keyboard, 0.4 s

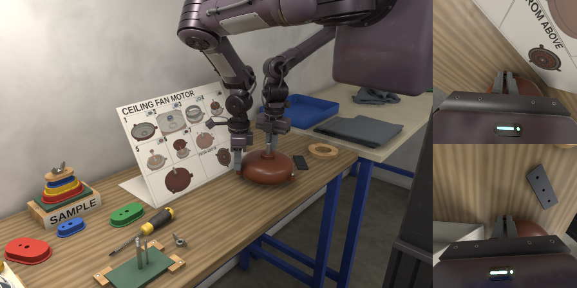R 196 525 1134, 0 100 0, 84 0 -54, 7. L 71 525 1006, 0 100 0, 4 0 100, 7. Base. Camera 577, 0 41 91, 100 -1 0

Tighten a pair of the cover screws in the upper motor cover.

R> z15 L> f1 z15
